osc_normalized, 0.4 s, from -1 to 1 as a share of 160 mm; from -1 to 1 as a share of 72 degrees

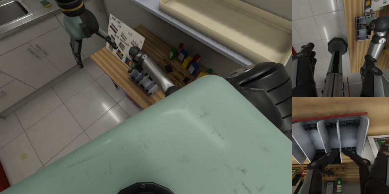R 586 -279 94, 3 -16 -99, 97 24 -1, 14, tips 0 -17 145, 23 101 130, 0 15 147, -23 102 129. L 484 -39 503, 0 0 -100, 0 -100 0, 126, tips 0 76 145, 23 -74 147, 0 -74 147, -23 -74 147. Base. Head -31 66. Camera 106 -32 820, 35 -21 -91, -52 -86 0

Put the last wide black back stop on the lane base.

[-0.001, 0.001, -0.088, 0.000, 0.000, 0.000, 0.85, 0.000, 0.018, 0.000, 0.000, 0.000, 0.000, 0.000, -0.024, 0.000, 0.000, 0.000, 0.000, 0.000, 0.000, 0.000, 0.000, 0.000, 0.000, -1.00, 0.000, 0.000, 0.000, 0.000, 0.000, 0.000, 0.000, 0.000, 0.000, 0.000, 0.000, 0.000, 0.000, 0.000, 0.000, 0.000, 0.000]
